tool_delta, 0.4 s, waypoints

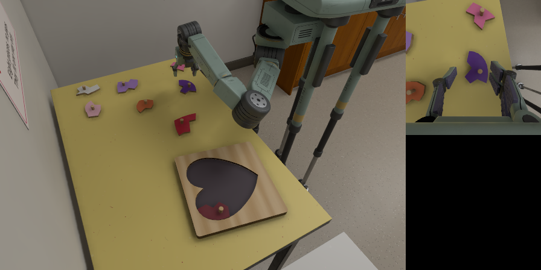R -67 697 1039, -12 91 39, 96 0 29, 69. Base. Camera 794, 1 73 69, 100 -2 0

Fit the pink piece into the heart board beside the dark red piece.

R634514565479500549500 B500500500
